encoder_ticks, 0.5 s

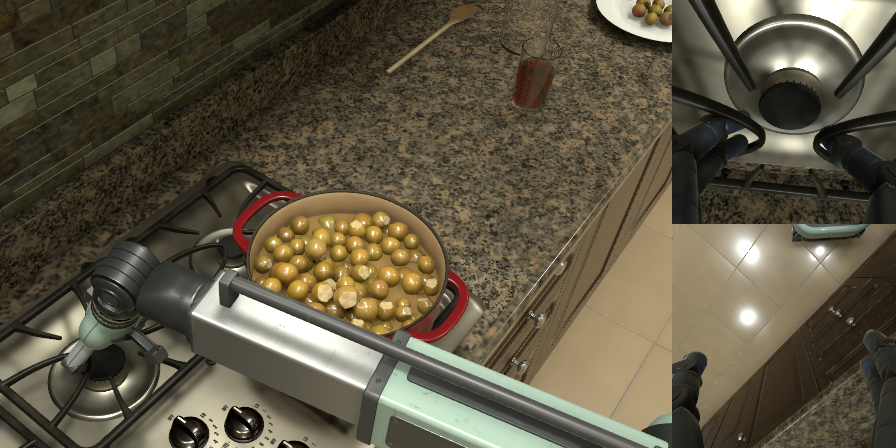R joints 14 109 152 0 -109 -104, 573 -302 225, 0 0 -100, 0 100 0, 126, tips 0 -75 146, 12 74 147, -12 74 147. L joints 57 91 178 8 -68 -103, 457 734 65, 32 25 -91, -70 71 -5, 58, tips 0 38 145, 12 -35 146, -12 -38 146. Torso joints 685. Camera -240 567 981, 69 -14 -71, -14 -99 5
2211,3292,152,2048,804,861,126,0,-75,146,12,74,147,-12,74,147,2694,3082,178,2140,1275,878,58,0,38,145,12,-35,146,-12,-38,146,685

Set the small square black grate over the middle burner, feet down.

2212,3292,152,2048,804,860,126,0,-75,146,12,74,147,-12,74,147,2694,3057,176,2140,1302,873,43,0,10,137,12,-16,142,-12,-13,141,686
